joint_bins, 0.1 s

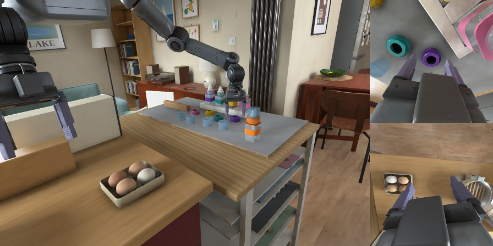R joints -12 -8 20 130 -12 -97 -10, 385 -342 279, 33 -9 -94, -2 -100 9, 94. L joints 22 36 -5 41 -59 -47 157, 438 533 48, 0 0 -100, 90 44 0, 73. Torso joints 714. Base. Camera 805 -491 436, -52 77 -37, 84 53 -7

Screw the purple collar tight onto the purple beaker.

128 128 128 128 128 128 128 255 131 126 126 120 134 131 121 198 128 128 128 128
